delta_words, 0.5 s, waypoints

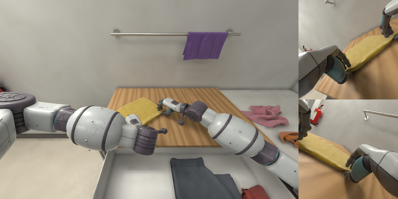R 88 499 551, -32 86 39, -56 -51 66, 17, tips 22 42 152, 30 79 154, 6 80 155. L -92 500 398, -19 93 31, 47 37 -80, 19, tips 21 -40 152, 30 -79 154, 6 -79 154. Base. Head 0 36. Camera 680, 0 59 81, 100 0 0

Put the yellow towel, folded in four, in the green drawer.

R down 1 tipaway 0 open 17t500485502i500502500m500502500 L right 0 tipaway 0 open 13t500511502i500498500m500499500 B500500500
